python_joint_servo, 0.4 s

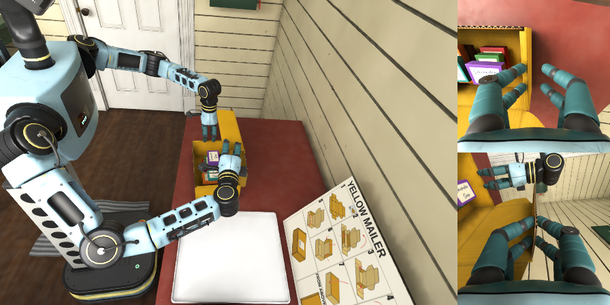R joints 34 36 -31 81 130 -60 -77, 557 -89 1026, 20 98 -1, 8 0 100, 0, tips 19 -4 129, 19 9 132, -19 5 130, -19 -8 131. L joints 63 34 -70 88 70 -91 -40, 507 137 872, 0 -6 -100, -1 100 -6, 22, tips 18 19 131, 19 -19 131, -19 -20 131, -19 20 131. Torso joints 698. Base. Camera 419 -695 1594, 15 70 -69, 99 -14 8
right.servo_j([0.596, 0.629, -0.542, 1.421, 2.273, -1.045, -1.338])
right.gripper.move(0.000)
right.move_thumb(0.019, -0.004, 0.129)
right.move_index(0.019, 0.009, 0.132)
right.move_middle(-0.019, 0.005, 0.130)
right.move_ring(-0.019, -0.008, 0.131)
left.servo_j([1.100, 0.590, -1.220, 1.539, 1.221, -1.580, -0.696])
left.gripper.move(0.022)
left.move_thumb(0.018, 0.019, 0.131)
left.move_index(0.019, -0.019, 0.131)
left.move_middle(-0.019, -0.020, 0.131)
left.move_ring(-0.019, 0.020, 0.131)
torso.move(0.698)
base.move(0.000, 0.000, 0.000)

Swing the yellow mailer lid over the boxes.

right.servo_j([0.556, 0.433, -0.405, 1.173, 2.262, -1.237, -2.207])
right.move_thumb(0.018, 0.010, 0.121)
right.move_index(0.019, -0.024, 0.110)
right.move_middle(-0.019, -0.021, 0.113)
right.move_ring(-0.019, 0.025, 0.109)
left.servo_j([1.096, 0.584, -1.230, 1.530, 1.209, -1.576, -0.696])
left.gripper.move(0.027)
left.move_thumb(0.018, 0.020, 0.132)
left.move_index(0.019, -0.024, 0.134)
left.move_middle(-0.019, -0.021, 0.132)
left.move_ring(-0.019, 0.019, 0.132)
torso.move(0.697)
